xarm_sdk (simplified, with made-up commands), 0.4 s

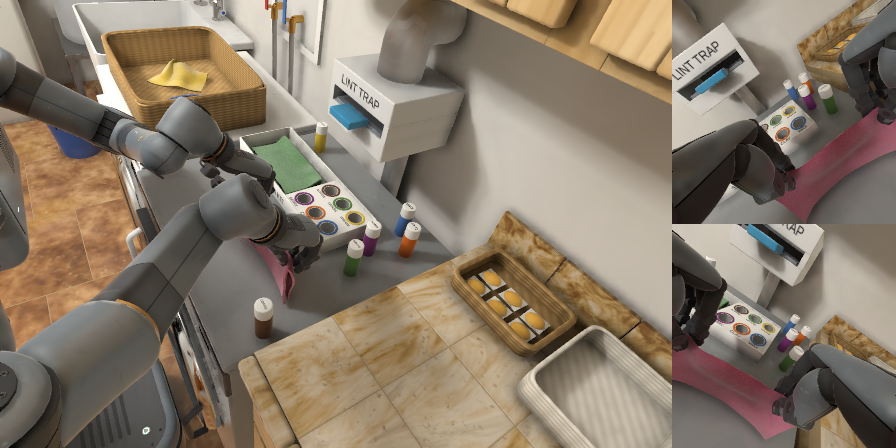R 499 -240 109, 1 9 -100, 100 -1 1, 1, tips 16 34 123, 24 51 125, 6 52 125, -13 48 121. L 498 -87 108, 1 -9 -100, -100 1 -1, 0, tips 16 -35 124, 24 -51 125, 6 -51 125, -13 -48 121. Base. Camera 254 -660 668, 45 57 -69, 85 -52 13
right.set_servo_cartesian([498.7, -239.7, 108.6, 179.5, -5.2, 89.5])
right.set_gripper_position(13)
right.move_thumb(16.3, 33.9, 123.4)
right.move_index(23.8, 51.4, 125.2)
right.move_middle(5.6, 52.3, 124.9)
right.move_ring(-12.6, 47.7, 120.9)
left.set_servo_cartesian([498.2, -87.0, 107.7, -179.1, -4.9, -90.5])
left.set_gripper_position(0)
left.move_thumb(15.9, -34.7, 123.7)
left.move_index(23.8, -50.8, 125.0)
left.move_middle(5.6, -51.4, 124.9)
left.move_ring(-12.6, -47.7, 121.4)
base.move(0.0, 0.0, 0.0)

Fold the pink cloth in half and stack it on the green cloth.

right.set_servo_cartesian([528.4, -194.5, 153.2, 179.1, -5.6, 90.0])
right.set_gripper_position(0)
right.move_thumb(22.3, 73.7, 103.4)
right.move_index(21.8, 25.9, 112.1)
right.move_middle(5.6, 39.2, 117.7)
right.move_ring(-13.1, 48.4, 120.9)
left.set_servo_cartesian([525.9, -42.5, 152.2, -178.9, -5.4, -90.4])
left.move_thumb(22.9, -75.5, 102.7)
left.move_index(21.8, -25.9, 112.2)
left.move_middle(5.6, -38.4, 117.8)
left.move_ring(-12.6, -47.9, 121.3)
